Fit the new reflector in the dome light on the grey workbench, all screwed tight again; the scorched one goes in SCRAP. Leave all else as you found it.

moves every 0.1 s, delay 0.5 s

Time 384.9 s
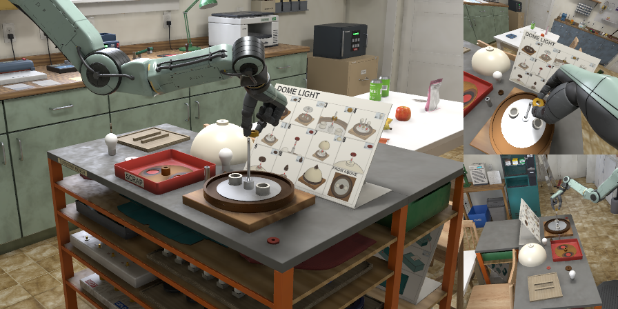C518 R513592597474594521563500577012t521535648i521576650m508554576r486551568e429550575

Rr500500501
hold
hold
hold
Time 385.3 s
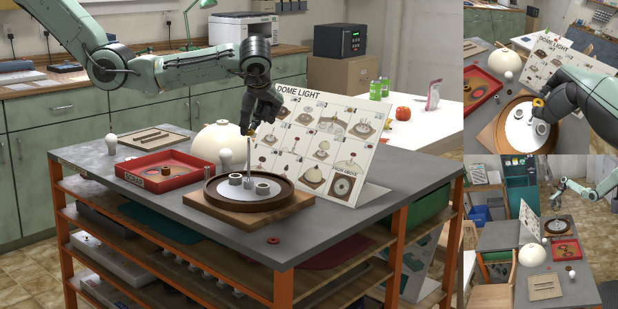C518 R512593599472594520558500582012t520534648i521577650m508554576r486551568e430549575

R500501500
R500503500
R500504500
R500505499
R500505499
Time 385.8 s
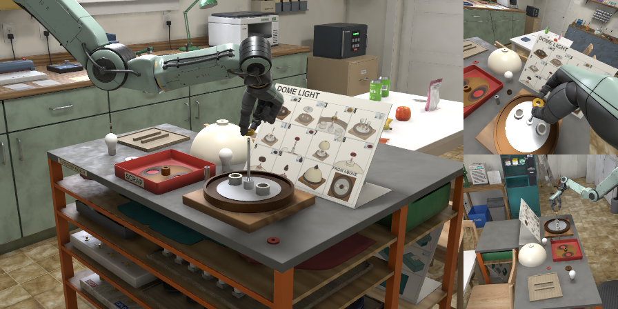C518 R512593599472594520558500582012t521534648i521577650m508553577r486551568e430549575

R500505500
R500504500
R500504500
R500504500
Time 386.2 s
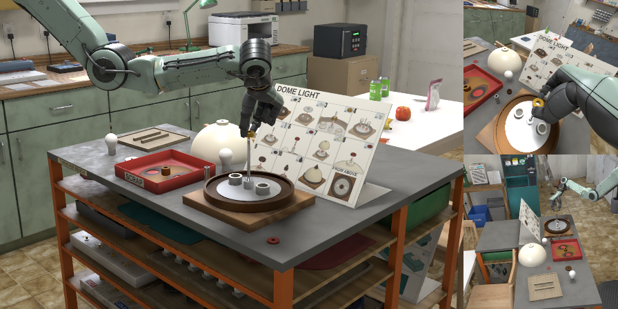C518 R512595599472594520558500582012t521534648i521577650m508553577r486551568e430549575

hold
hold
hold
R499511500
